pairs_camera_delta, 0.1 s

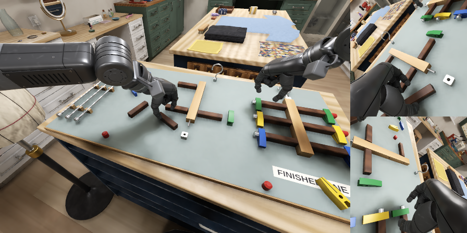R 289 -73 448, 17 61 78, -58 -58 58, 24, tips 15 20 124, 15 74 125, 6 43 75, -10 40 66, -21 39 60. L -29 -17 463, 2 70 72, -70 52 -48, 25, tips 15 -19 124, 15 -75 126, 6 -43 74, -10 -40 66, -21 -39 59. Base. Camera 389, -2 -69 -72

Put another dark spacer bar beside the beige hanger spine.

R: position x=+12 y=-6 z=+1 rotation rx=-1.8 ry=+8.6 rz=+15.3 grip=-1 thumb thumb_x=+0 thumb_y=+0 thumb_z=+0 index index_x=+0 index_y=+0 index_z=+0 middle middle_x=+0 middle_y=+0 middle_z=+0 ring ring_x=+0 ring_y=-1 ring_z=+0 little little_x=+0 little_y=+0 little_z=+0 | L: position x=+0 y=+3 z=+1 rotation rx=+0.1 ry=+0.2 rz=+0.3 thumb thumb_x=+0 thumb_y=+0 thumb_z=+0 index index_x=+0 index_y=+0 index_z=+0 middle middle_x=+0 middle_y=+0 middle_z=+0 ring ring_x=+0 ring_y=+0 ring_z=+0 little little_x=+0 little_y=-1 little_z=-1 | base forward=+0 left=+0 turn_left=+0.0
